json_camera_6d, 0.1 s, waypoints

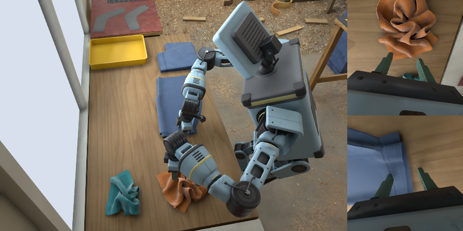R 42 88 1484, -17 63 76, 16 78 -61, 63. L 6 237 1199, 0 66 75, -9 75 -65, 60. Base. Camera 1198, 0 -66 -75
{"right": {"position": [0.042, 0.088, 1.484], "rotation": [0.972, -0.021, 0.235, 0.164, 0.775, -0.610], "gripper": 0.063}, "left": {"position": [0.006, 0.237, 1.199], "rotation": [0.996, 0.072, -0.060, -0.094, 0.750, -0.654], "gripper": 0.060}, "base": [0.000, 0.000, 0.000]}

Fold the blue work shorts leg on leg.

{"right": {"position": [0.042, 0.090, 1.486], "rotation": [0.970, -0.019, 0.241, 0.166, 0.779, -0.605], "gripper": 0.063}, "left": {"position": [0.006, 0.237, 1.199], "rotation": [0.996, 0.072, -0.057, -0.091, 0.751, -0.653], "gripper": 0.060}, "base": [0.001, 0.000, 0.001]}
